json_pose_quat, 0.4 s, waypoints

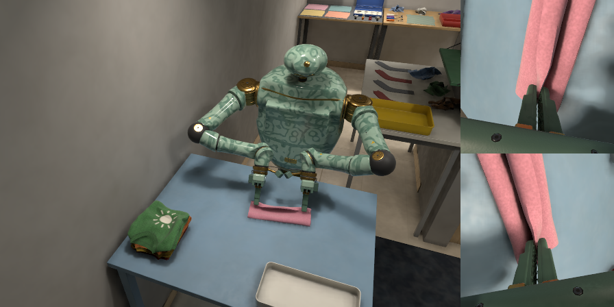R 438 -79 41, 59 8 -80, 80 12 59, 4. L 407 118 41, 58 9 -81, -80 -13 -59, 4. Base. Camera 1433 199 1072, -74 -29 -60, -36 93 -2
{"right": {"position": [0.438, -0.079, 0.041], "rotation": [0.207, 0.621, 0.719, 0.234], "gripper": 0.004}, "left": {"position": [0.407, 0.118, 0.041], "rotation": [0.235, -0.723, 0.617, -0.202], "gripper": 0.004}, "base": [0.000, 0.000, 0.000]}

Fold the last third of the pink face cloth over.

{"right": {"position": [0.437, -0.080, 0.037], "rotation": [0.214, 0.617, 0.717, 0.244], "gripper": 0.000}, "left": {"position": [0.406, 0.118, 0.037], "rotation": [0.244, -0.720, 0.614, -0.210], "gripper": 0.000}, "base": [0.000, 0.000, -0.001]}
